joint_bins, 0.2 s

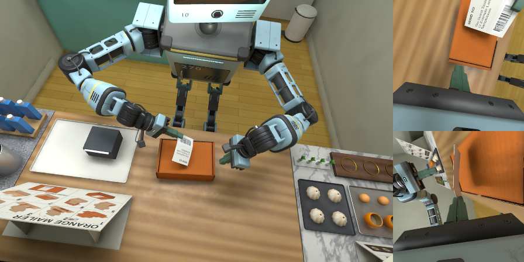R joints 112 50 -87 112 -55 38 -136, 477 -50 157, 2 88 -48, -3 -48 -88, 0. L joints 103 35 -57 94 -90 92 -29, 556 129 153, 4 -41 -91, -100 -10 0, 0. Torso joints 380. Base. Camera 874 2 898, -50 1 -86, -12 99 8

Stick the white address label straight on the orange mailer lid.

125 127 127 125 130 129 120 0 128 124 128 127 127 126 130 1 128 128 128 128
